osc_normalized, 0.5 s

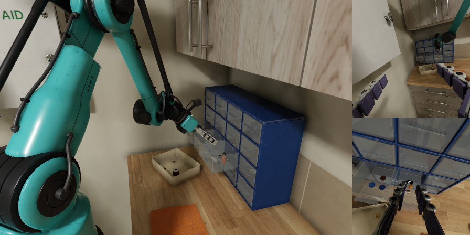R 440 -650 224, 0 -74 -67, -100 0 0, 26. L 506 85 380, 35 -93 -7, -93 -35 2, 116. Camera -278 -336 625, 91 -21 -37, -24 -97 -3

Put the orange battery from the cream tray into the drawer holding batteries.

[-0.021, 0.219, 0.177, -0.012, 0.002, 0.000, 0.56, 0.000, 0.004, 0.000, 0.000, 0.000, 0.000, -1.00]
